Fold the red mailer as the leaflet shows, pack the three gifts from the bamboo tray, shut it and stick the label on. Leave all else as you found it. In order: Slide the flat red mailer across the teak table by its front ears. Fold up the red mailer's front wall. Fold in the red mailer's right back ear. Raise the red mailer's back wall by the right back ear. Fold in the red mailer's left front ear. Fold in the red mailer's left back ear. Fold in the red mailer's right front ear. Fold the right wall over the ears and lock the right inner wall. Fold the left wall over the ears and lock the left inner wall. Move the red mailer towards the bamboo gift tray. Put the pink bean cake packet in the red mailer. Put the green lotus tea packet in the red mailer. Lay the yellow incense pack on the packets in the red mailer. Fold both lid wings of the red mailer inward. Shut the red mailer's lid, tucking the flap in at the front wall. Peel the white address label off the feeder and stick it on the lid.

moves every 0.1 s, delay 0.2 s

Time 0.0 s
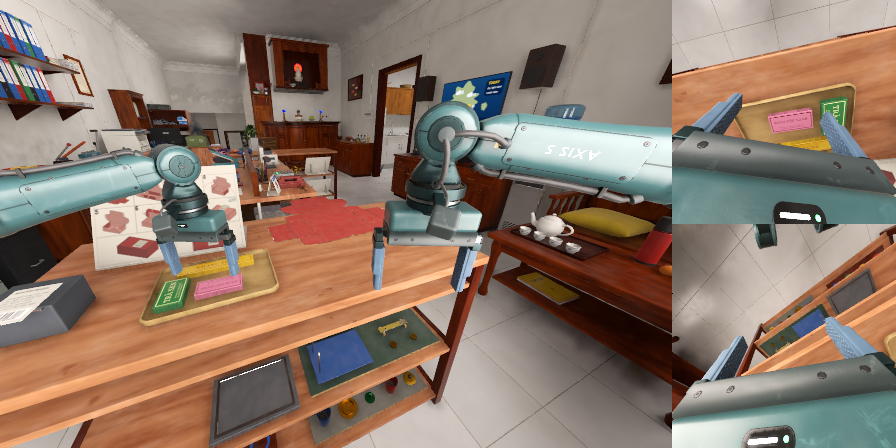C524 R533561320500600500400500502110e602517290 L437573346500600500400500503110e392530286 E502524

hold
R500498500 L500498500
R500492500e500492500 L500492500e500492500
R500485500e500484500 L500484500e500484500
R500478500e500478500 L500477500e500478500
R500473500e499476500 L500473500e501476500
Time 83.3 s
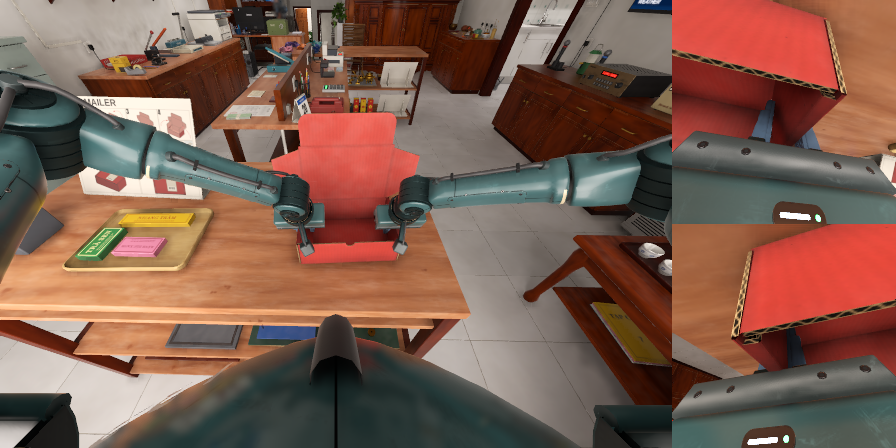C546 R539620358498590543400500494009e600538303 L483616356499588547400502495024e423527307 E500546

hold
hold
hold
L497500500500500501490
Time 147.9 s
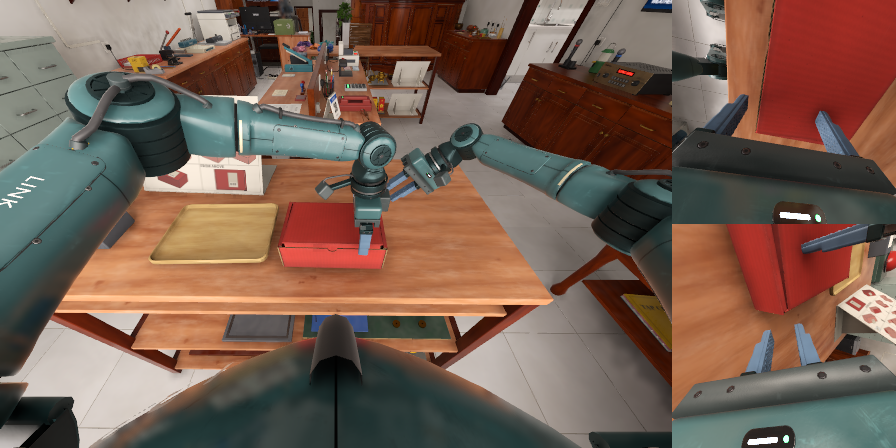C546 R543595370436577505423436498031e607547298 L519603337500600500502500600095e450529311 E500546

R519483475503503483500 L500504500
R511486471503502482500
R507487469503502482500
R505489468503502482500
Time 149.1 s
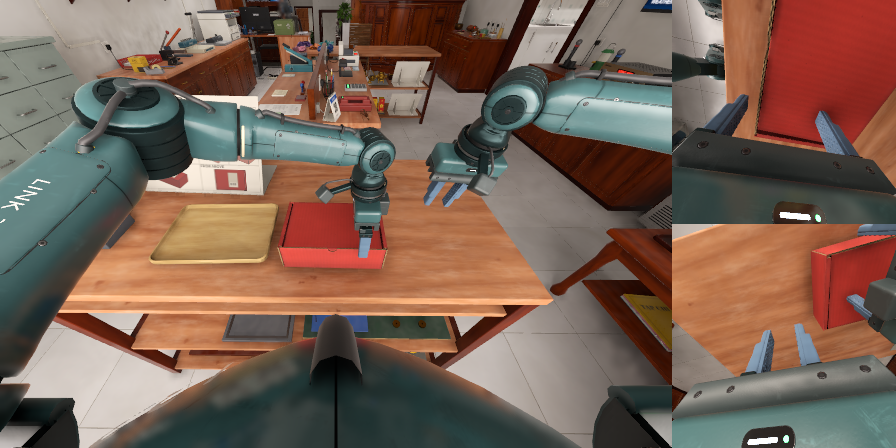C546 R555580342492597521400492500031e620526285 L519604337500600500502500600095e450529311 E500546

hold
L497486492500500500460
L493471484500500500460
L484463483503500500460
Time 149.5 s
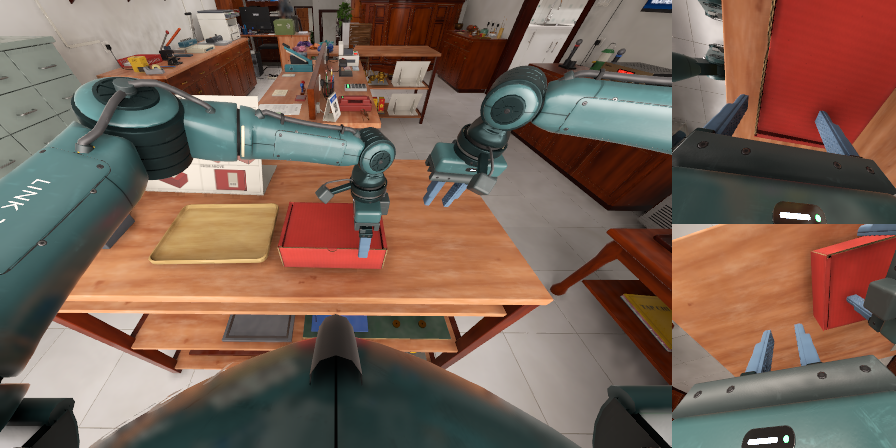C546 R555581342492597521400491500031e620526284 L519602335500600500502500600091e449528311 E500546

L475469487506500500460
L462481497511500500460e461474489
R500500500 L453492504515500500466
L447498508517499500500
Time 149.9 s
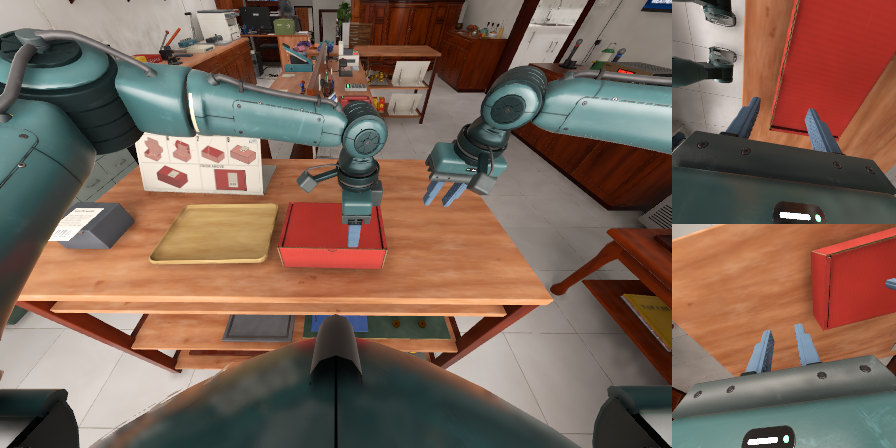C546 R555581342491597521400491500031e620526284 L506589331500599513502487599050e436518308 E500546

L447500509518499500500
L447500509518499501500e454492479
L447499509518500501500e455494476
L447499509518499500500e453499473
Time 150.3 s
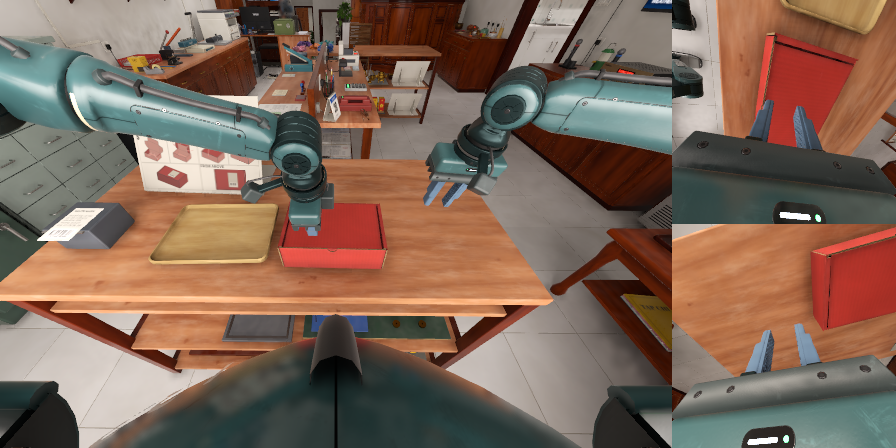C546 R555580342491597521400491500031e620526284 L487589334500594535501465594030e416513300 E500546

L447499508518499500500
L447499508518499500500
L448498508518499501500e451524465
L447498507518499501500e449535458
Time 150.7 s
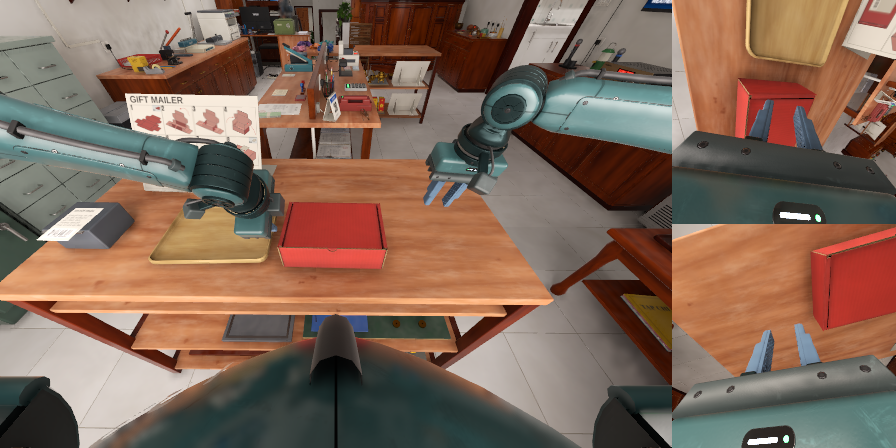C546 R555580342491597521400491500031e620526284 L464588337500582558500442582030e397515287 E500546

L447498507517499501500e452542451
L446497508518499500500e458544443
L446497508518499500500e467541439
L446497507519499501500e475532438
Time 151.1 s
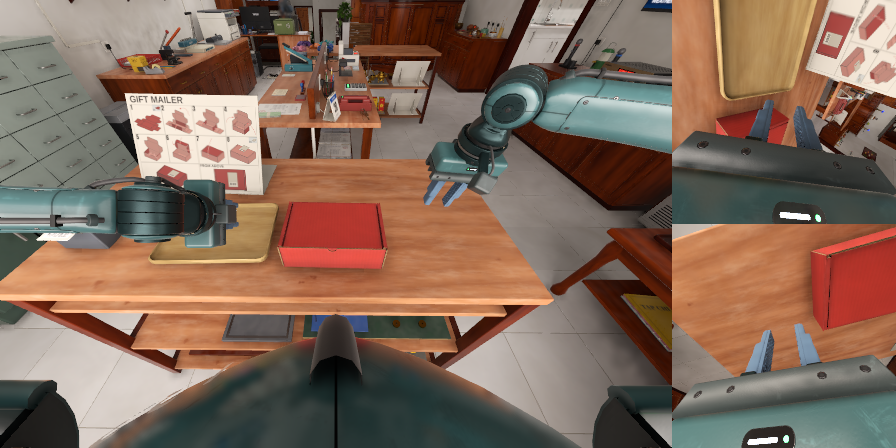C546 R555580342491597521400491500031e620526284 L442587340499565576500424565030e377531267 E500546

L446496507519499501500
L447495507519499500500
L446496506518499500500
L446496506518499500500
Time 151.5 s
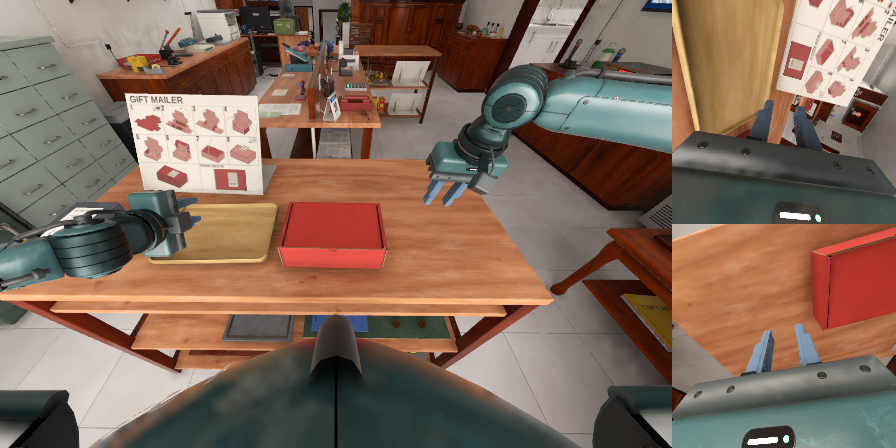C546 R555580342491597521400491500031e620526284 L420586343498542591499409542030e369542242 E500546

L450496505517500501500
L468498503511500501500
hold
hold
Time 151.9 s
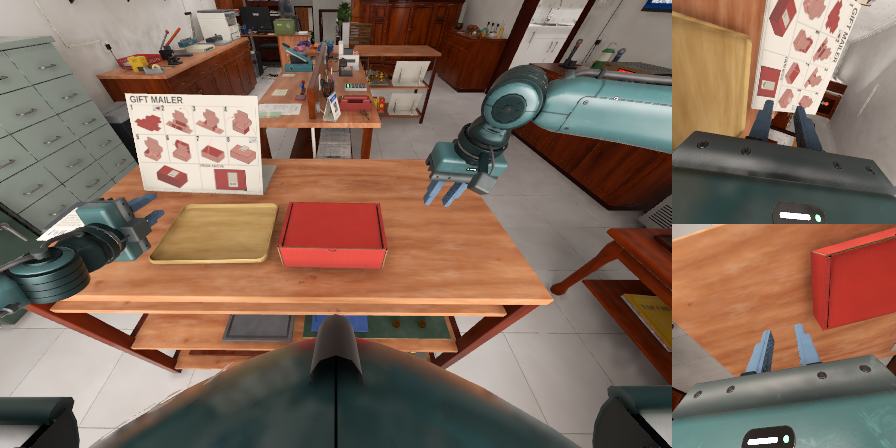C546 R555580342492597521400491500031e620526284 L401585345498521598499402521030e370546229 E500546

hold
L500499500
hold
hold
B499504500
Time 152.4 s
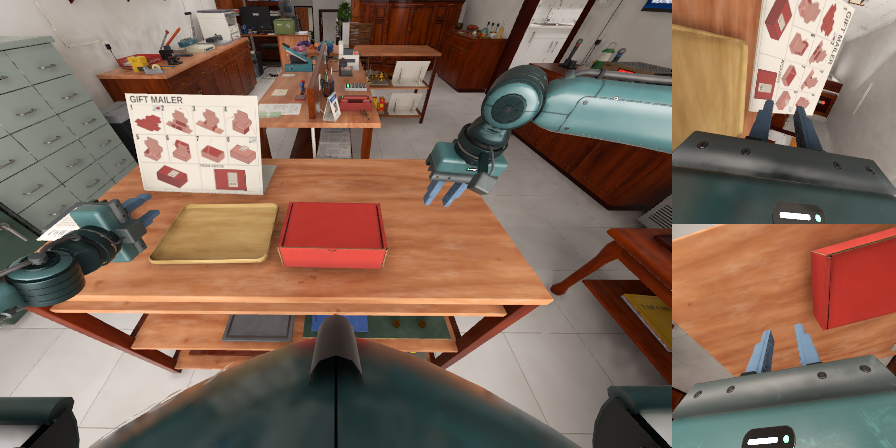C546 R555580342492597521400491500031e620526284 L401584345497521598500402521030e369546229 E500546

B497508499
B495513499
B493517499
B492522499
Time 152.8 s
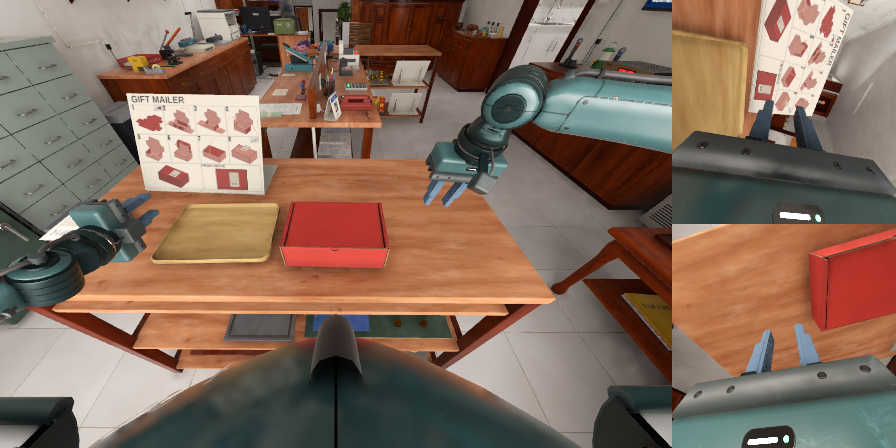C546 R555580342492597521400491500031e620526284 L401584345497521598500402521030e369546229 E500546

B491525499
B490529499
B489532498
B488534498
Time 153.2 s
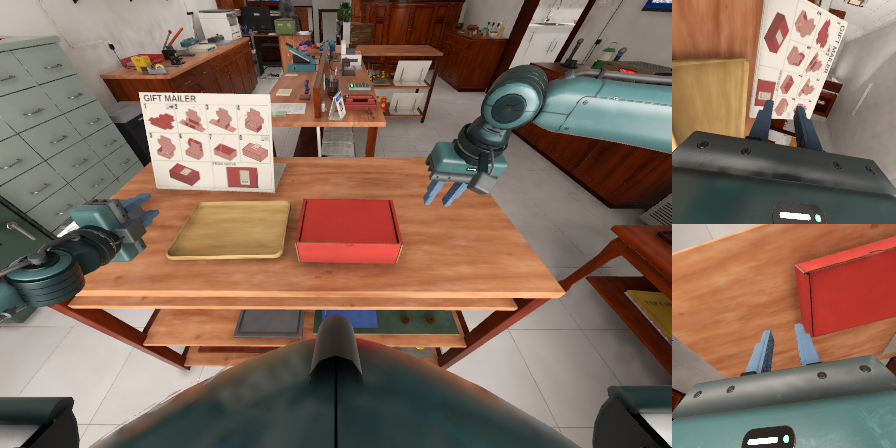C546 R555580342491597521400491500031e620526284 L401584345497521598500402521030e369546229 E500546

B488536498
B487538498
B486539498
B486539498
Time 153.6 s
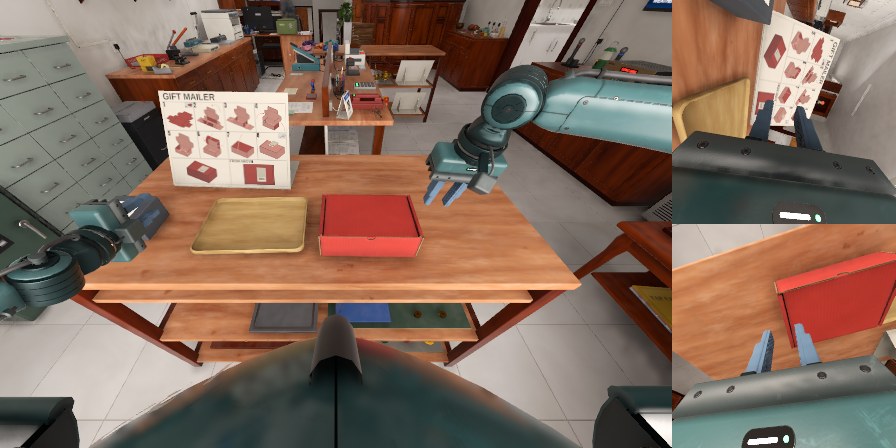C546 R555580342492597521400491500031e622526285 L401584345497521598500402521030e371546229 E500546

B486539498
B487539498
B487538498
B487536498
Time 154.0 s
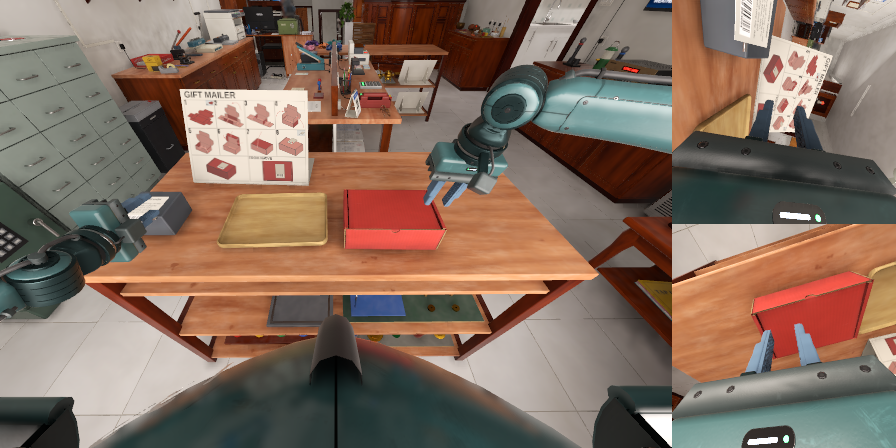C546 R555580342492597521400491500031e620526284 L401584345497521598500402521030e369546229 E500546

B488534498
B489532498
B490529498
B491526499
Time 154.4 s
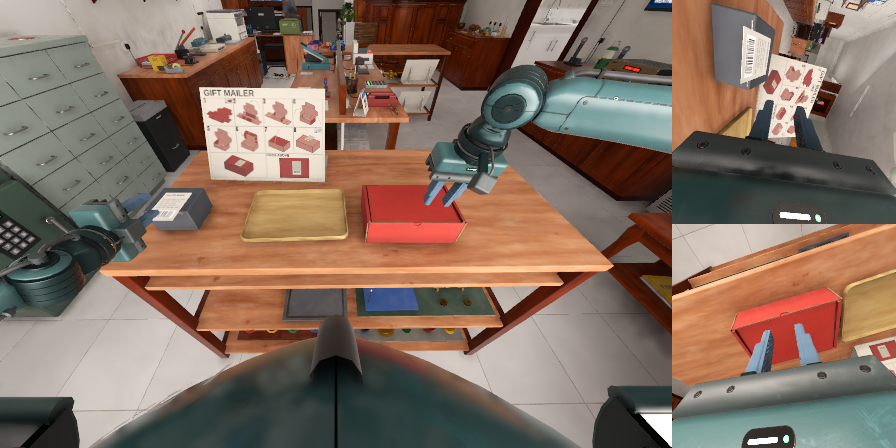C546 R555580342492597521400491500031e620526285 L401584345497521598500402521030e369546229 E500546

B492522499
B494517499
B495513499
B497509500
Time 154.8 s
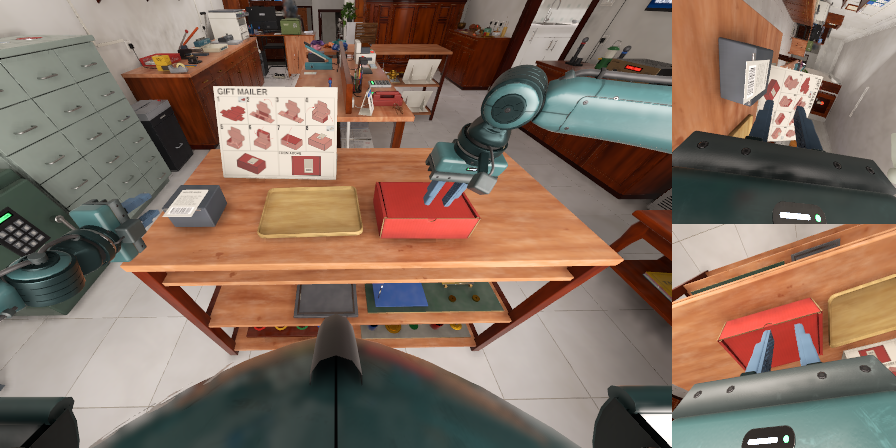C546 R555580342492597521400492500031e620526284 L401584345497521598500402521030e370546229 E500546

hold
hold
hold
hold
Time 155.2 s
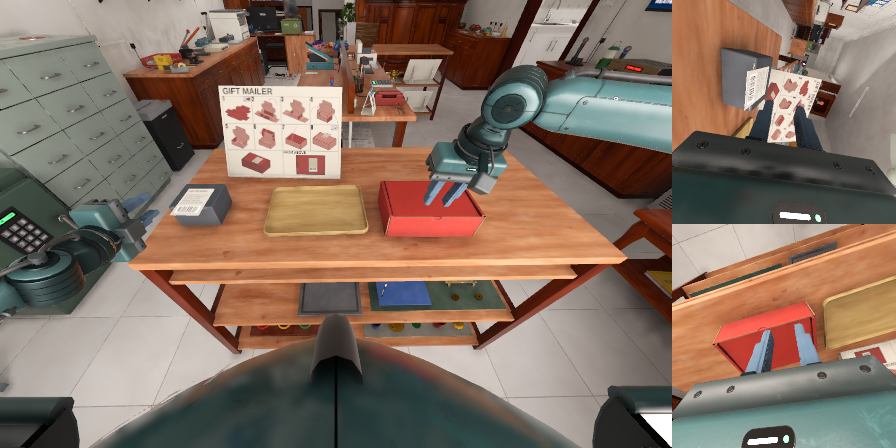C546 R555580342492597521400492500031e620526284 L401584345497521598500402521030e370546229 E500546

hold
hold
hold
L502513504
L503526507500501500500
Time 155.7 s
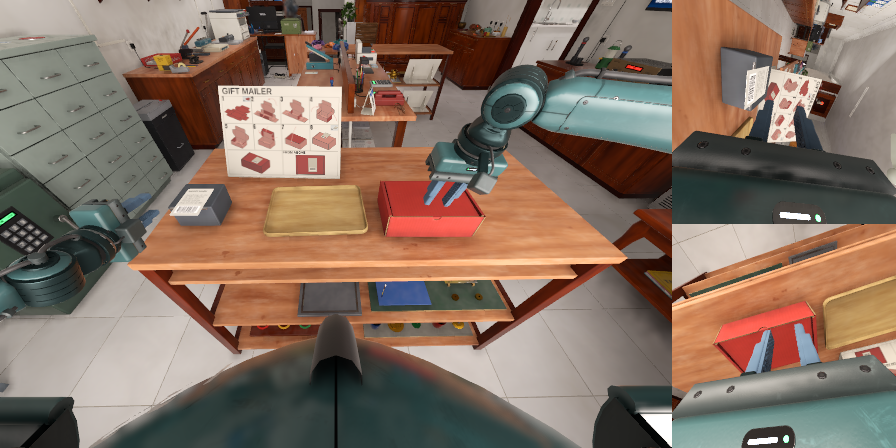C546 R555580342492597521400491500031e620526284 L401584345497521598500402521030e369546229 E500546

L504534509500502500500
L504532510500502500500
Re501500500 L505529511e503504530
L504525514500501500500
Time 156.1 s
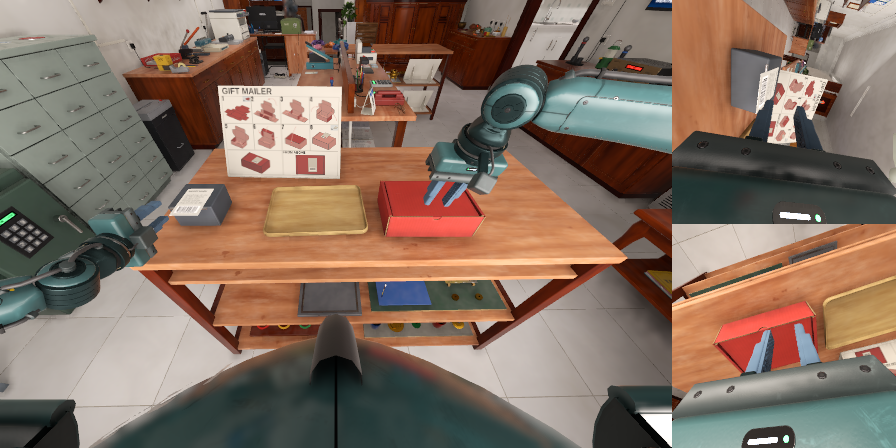C546 R555580342492597521400491500031e620526284 L402596349499521598500402521030e369544240 E500546

L503519517
L501509519
L500502517
L500500514
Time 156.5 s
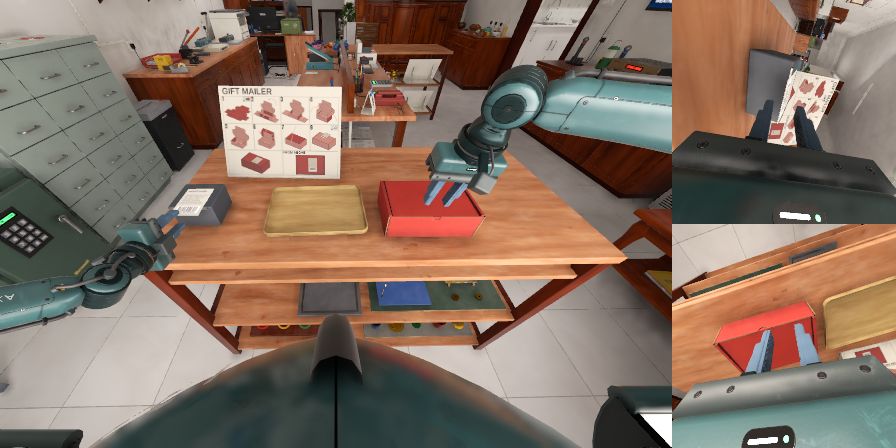C546 R555580342492597521400491500031e620526284 L404604354500521598500402521030e371547250 E500546

L500500508
hold
hold
hold
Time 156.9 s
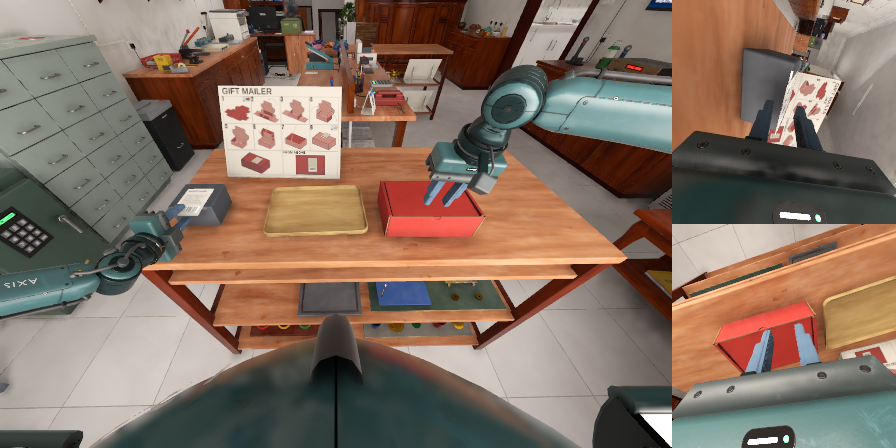C546 R555580342492597521400491500031e620526284 L404604359500521598500402521030e372547254 E500546

L500500500500500500470
hold
hold
hold
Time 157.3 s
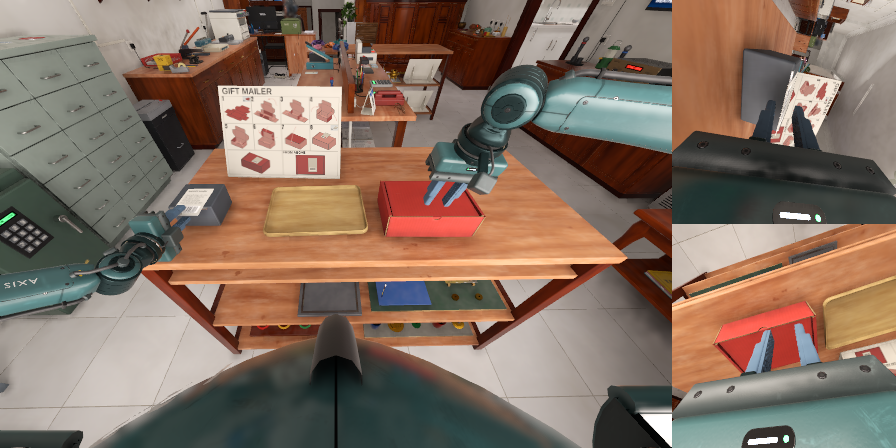C546 R555580342492597521400491500031e620526284 L404604359500521598500402521011e372547254 E500546

hold
hold
L500500500
L500492502
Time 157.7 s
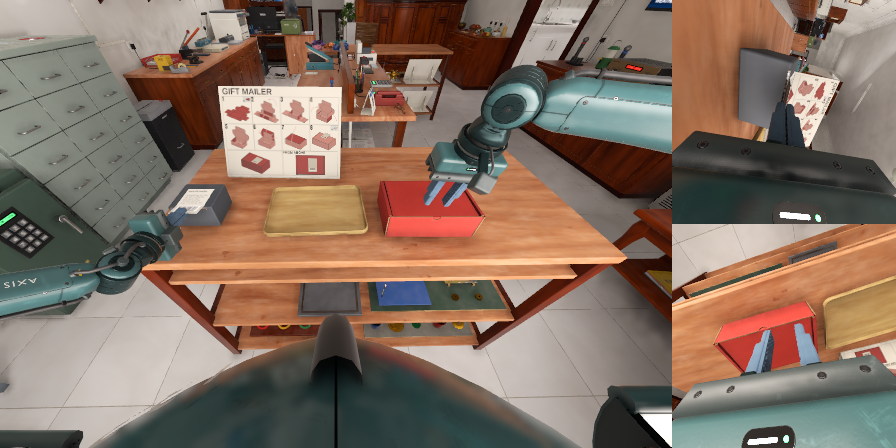C546 R555580342492597521400491500031e620526285 L404603359500520598500402520000e372547254 E500546

L500482505
L500472508
L500468510
L500465509
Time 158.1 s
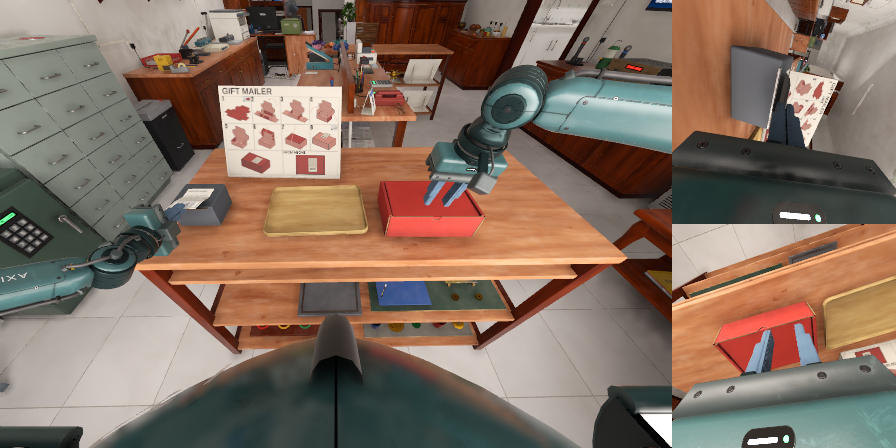C546 R555580342492597521400491500031e620526284 L404595361500521598500402521000e371546251 E500546

L502461505
L506458499
L518463495
Re500501500 L535476494e502493509
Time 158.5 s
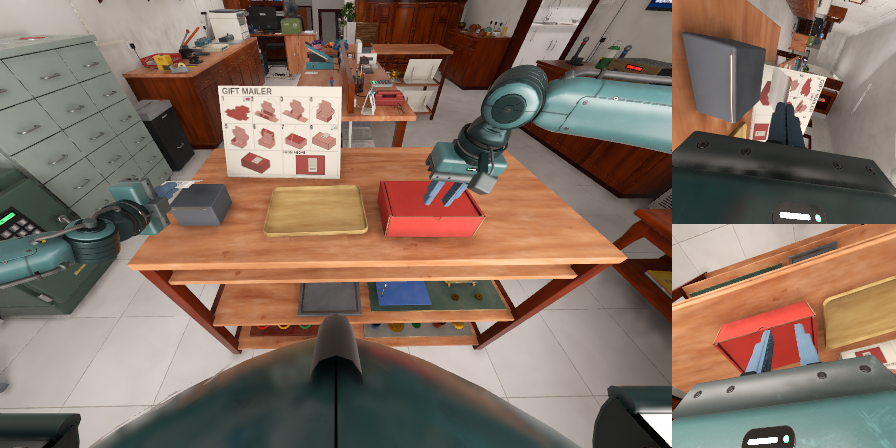C546 R555580342492597521400491500031e620526284 L405579363500521598500402521000e370543247 E500546

L549489495
L554496496
L555501496
L555501496
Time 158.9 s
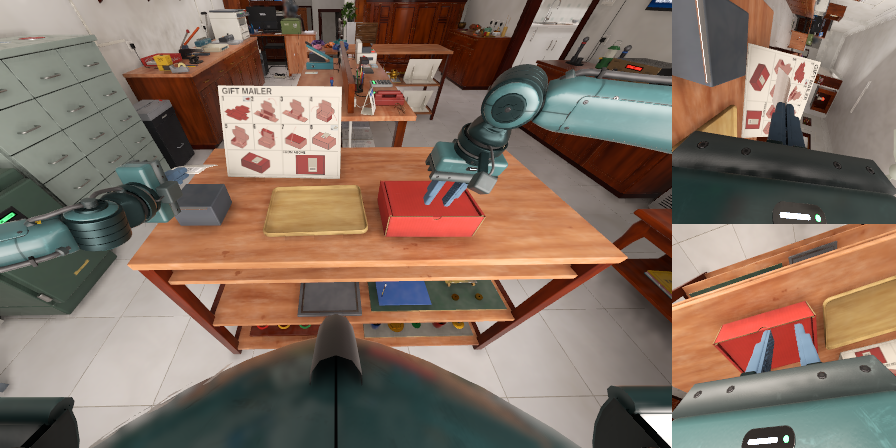C546 R555580342492597521400491500031e620526284 L425574360500521598500402521000e372540255 E500546

L556501496e522495549
L556501496e529494552
L556500497
L556501496
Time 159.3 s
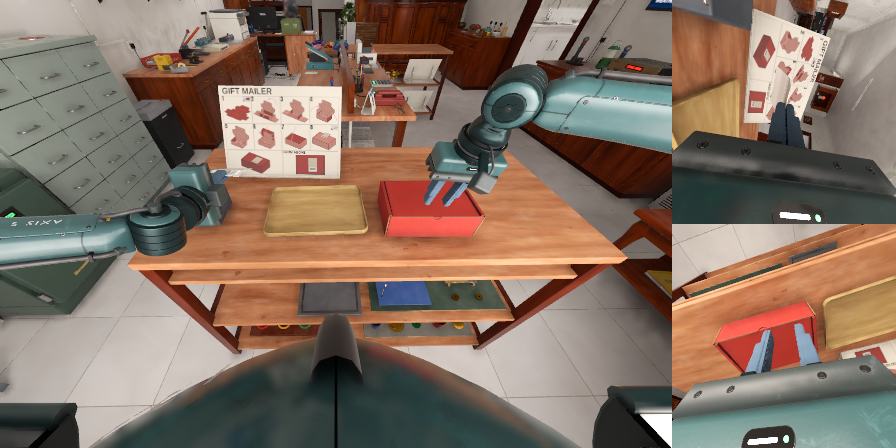C546 R555580342492597521400492500031e620526284 L446574359500521598500402521000e380539275 E500546

L555501496
L555501496e547503543
L555501496e549503539
L556500496e551506535
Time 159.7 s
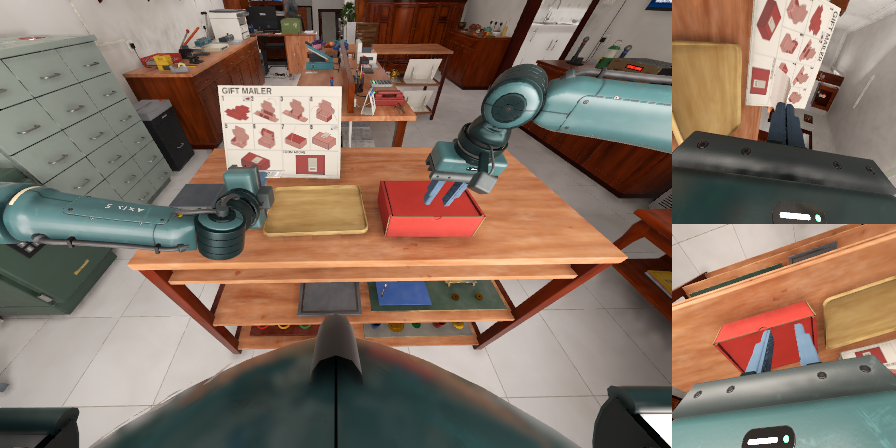C546 R555580342492597521400492500031e620526284 L472575357500521598500402521000e397540294 E500546

L555501496e554507529
L555501496e554507524
L556501496e556508519
L555501496e556508515
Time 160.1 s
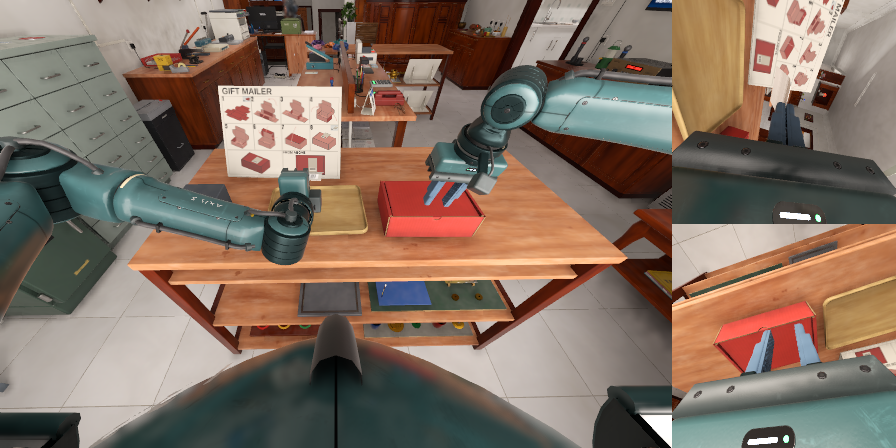C546 R555580342492597521400492500031e620526284 L495575356500521598500402521000e419543307 E500546

L543500496
L522501498
L505498500
hold
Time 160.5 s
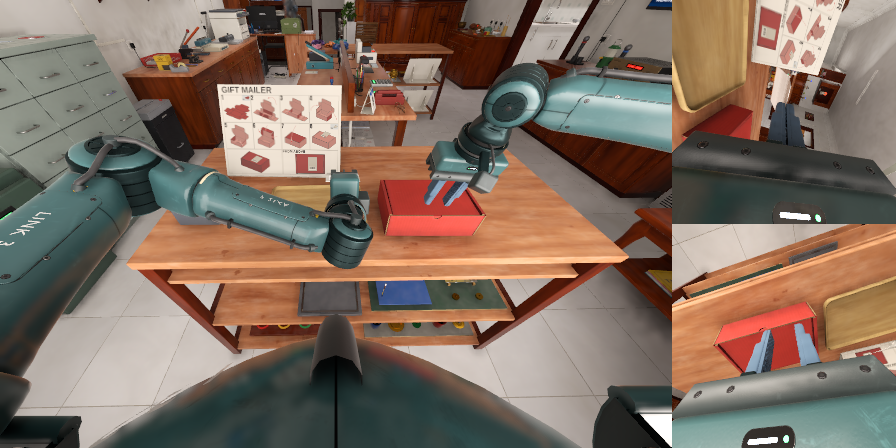C546 R555579342492597521400491500031e619526284 L509575354500521598500402521000e436544311 E500546

hold
B500499500
B501496500
B501491500
